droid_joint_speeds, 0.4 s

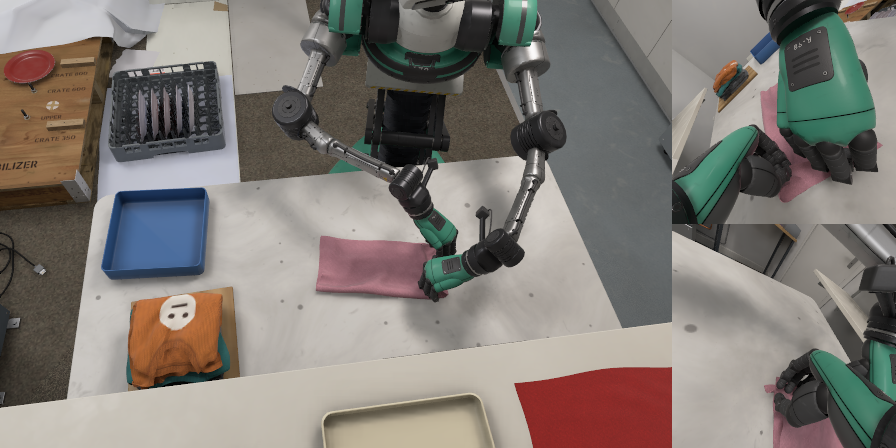R joints 85 21 -74 85 70 -59 -3, 580 73 14, 1 0 -100, 45 89 0, 6, tips 16 40 121, 21 61 124, 4 62 124, -12 61 122, -28 63 109. L joints 88 15 -59 43 91 -75 -64, 685 71 16, 0 0 -100, -14 99 0, 0, tips 14 -45 122, 17 -56 126, 3 -51 124, -13 -47 122, -27 -50 109. Torso joints 124. Base. Camera 1223 -118 1093, -53 -4 -85, -11 99 2

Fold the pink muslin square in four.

[0.00, -0.03, 0.00, -0.04, -0.01, 0.01, -0.01, 1.00, 0.003, 0.028, -0.012, -0.001, -0.019, -0.006, 0.000, -0.013, -0.003, 0.000, -0.006, 0.000, 0.000, -0.006, 0.000, 0.00, 0.00, 0.00, 0.00, 0.00, 0.00, 0.00, 1.00, 0.000, 0.000, 0.000, 0.000, 0.000, 0.000, 0.000, 0.000, 0.000, 0.000, 0.000, 0.000, 0.000, 0.000, 0.000, 0.000, 0.000, 0.000, 0.000]
